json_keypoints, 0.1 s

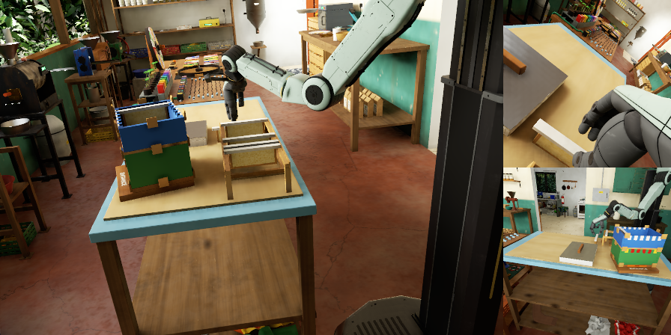R 492 -563 965, 0 0 -100, -2 -100 0, 28, tips 20 33 149, 31 80 150, 8 80 150, -14 48 80. Base. Camera 594 923 1403, -9 -91 -40, -99 14 -8
{"arm": {"points": [492.1, -563.0, 1084.9, 492.8, -538.8, 964.9, 491.8, -587.0, 964.8], "thumb": [19.6, 32.6, 148.7], "index": [30.6, 79.8, 150.0], "middle": [8.1, 80.2, 150.2], "ring": [-13.5, 48.2, 79.5]}, "base": [0.0, 0.0, 0.000]}

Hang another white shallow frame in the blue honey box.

{"arm": {"points": [492.6, -562.3, 1076.7, 493.5, -537.8, 956.7, 492.1, -586.5, 956.6], "thumb": [18.9, 32.4, 148.7], "middle": [8.1, 80.1, 150.2], "ring": [-13.5, 48.2, 79.6]}, "base": [0.1, 0.0, 0.000]}
